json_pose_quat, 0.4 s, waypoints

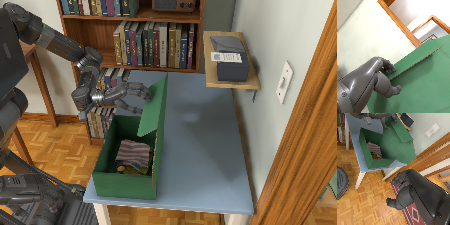R 314 -379 1035, 0 0 -100, 77 64 0, 44, tips 15 17 124, 21 76 125, 4 76 125, -13 77 121, -28 79 110. L 514 32 1049, 89 0 -46, -46 0 -89, 46, tips 15 -17 124, 21 -76 126, 4 -79 126, -12 -78 121, -27 -79 109. Base. Camera 653 -725 1623, -5 78 -62, 100 8 1
{"right": {"position": [0.314, -0.379, 1.035], "rotation": [0.000, 0.424, 0.906, 0.000], "gripper": 0.044, "thumb": [0.015, 0.017, 0.124], "index": [0.021, 0.076, 0.125], "middle": [0.004, 0.076, 0.125], "ring": [-0.013, 0.077, 0.121], "little": [-0.028, 0.079, 0.110]}, "left": {"position": [0.514, 0.032, 1.049], "rotation": [0.367, -0.604, 0.603, -0.370], "gripper": 0.046, "thumb": [0.015, -0.017, 0.124], "index": [0.021, -0.076, 0.126], "middle": [0.004, -0.079, 0.126], "ring": [-0.012, -0.078, 0.121], "little": [-0.027, -0.079, 0.109]}, "base": [0.000, 0.000, 0.000]}

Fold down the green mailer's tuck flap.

{"left": {"position": [0.516, 0.032, 1.045], "rotation": [0.364, -0.607, 0.605, -0.366], "gripper": 0.041, "thumb": [0.015, -0.016, 0.124], "index": [0.021, -0.077, 0.125], "middle": [0.004, -0.070, 0.124], "ring": [-0.013, -0.079, 0.121]}}
